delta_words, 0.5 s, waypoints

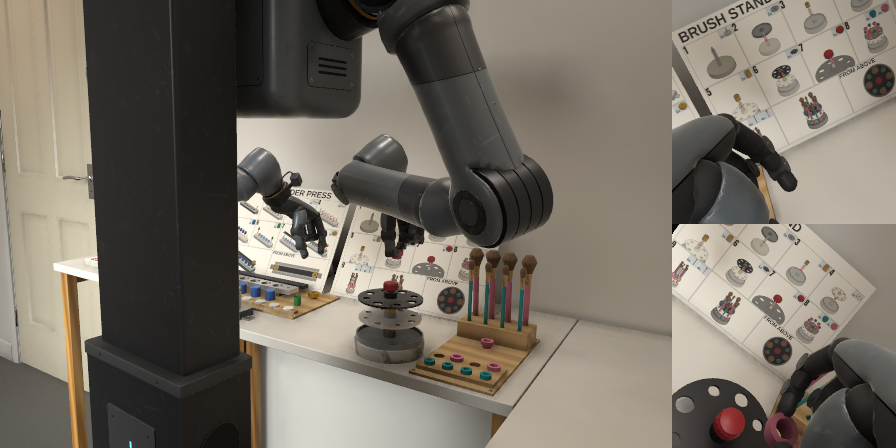R 126 243 1068, 2 100 4, 54 -4 84, 9, tips 17 28 108, 25 63 109, 6 44 66, -13 42 58. L -52 274 1247, 20 97 -16, -54 -2 -84, 20, tips 17 -21 123, 26 -71 124, 6 -44 75, -13 -40 67. Base. Camera 1250, 0 17 99, 100 -1 0

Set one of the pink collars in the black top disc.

R left 47 down 49 away 45 ccw 18 close 9t501503499i500496499m500500500r500499501 L right 0 tipaway 0t500501500i500501500m500500499r500500500 B500500500
